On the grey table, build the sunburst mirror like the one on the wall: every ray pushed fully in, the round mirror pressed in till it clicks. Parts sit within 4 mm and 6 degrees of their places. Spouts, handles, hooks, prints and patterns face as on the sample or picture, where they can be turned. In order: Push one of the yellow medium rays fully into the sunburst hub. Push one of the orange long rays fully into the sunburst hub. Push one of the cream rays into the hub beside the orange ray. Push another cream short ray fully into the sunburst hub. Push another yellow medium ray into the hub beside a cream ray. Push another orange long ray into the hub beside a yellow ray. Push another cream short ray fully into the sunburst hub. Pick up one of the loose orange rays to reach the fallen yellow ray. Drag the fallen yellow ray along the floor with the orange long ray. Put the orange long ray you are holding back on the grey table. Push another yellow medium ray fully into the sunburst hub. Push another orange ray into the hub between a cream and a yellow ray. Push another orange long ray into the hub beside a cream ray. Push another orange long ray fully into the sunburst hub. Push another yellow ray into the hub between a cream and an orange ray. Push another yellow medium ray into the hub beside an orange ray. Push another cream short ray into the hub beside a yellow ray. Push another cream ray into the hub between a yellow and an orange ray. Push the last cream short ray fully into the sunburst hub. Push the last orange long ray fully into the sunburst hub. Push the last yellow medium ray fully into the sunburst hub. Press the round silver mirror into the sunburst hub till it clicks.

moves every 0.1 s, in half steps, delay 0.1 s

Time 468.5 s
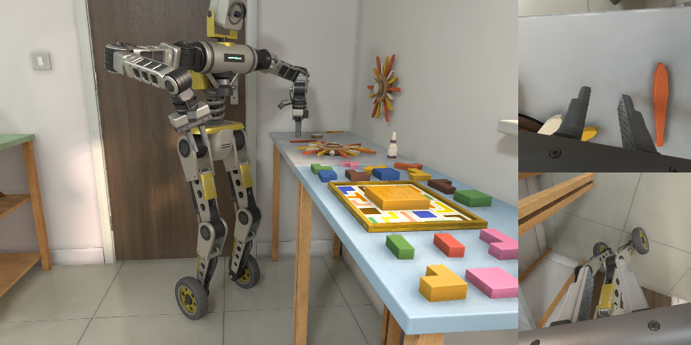C515 R457550526520592534419535454028e390484551 L546565678500600500518500598032e553497748

L499500553500472500500
L499504565500468500500
L499508569500466500500
L500514559500470500500
L499518542500476500500
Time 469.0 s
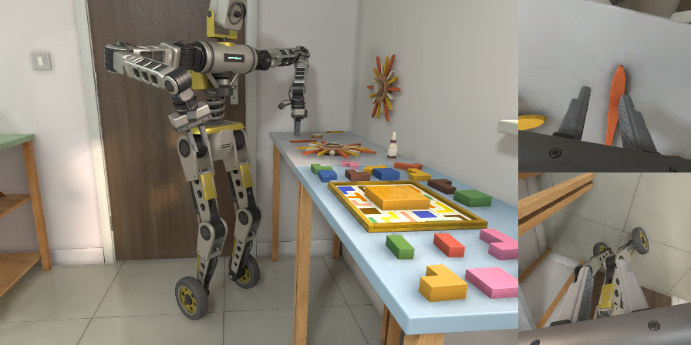C515 R457550526520592534419535454028e390484551 L547567693500600500491500600032e553471751

L500516524500486500500
L500512512500494500500
hold
hold
hold
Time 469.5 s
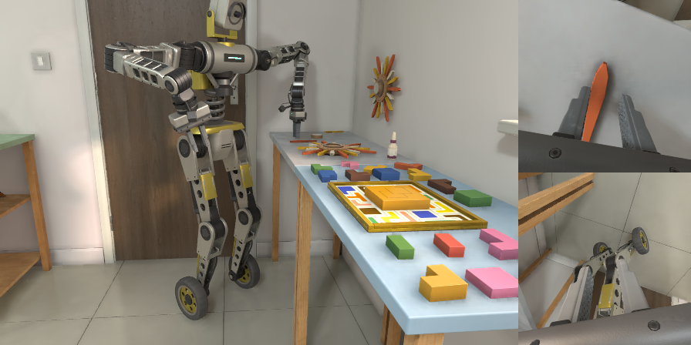C515 R457550526520592534419535454028e390484551 L546570698500600500481500598032e553465750

L501502496
L501506492
L502516490
L501522492500502500500
L501520496
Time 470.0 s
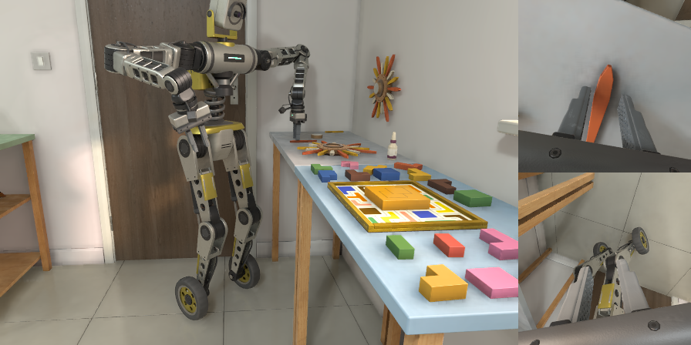C515 R457550526520592534419535454028e390484551 L547572696500600500482500598032e553469750

L500516500
hold
hold
L500500500
L500500500500500500482
hold
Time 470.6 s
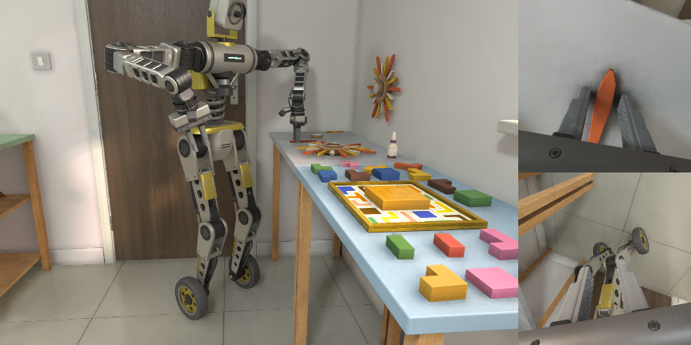C515 R457550526520592534419535454028e390484551 L547575696500600500482500598032e553473751

hold
hold
L500494500
L500484500
L499472494500502500500
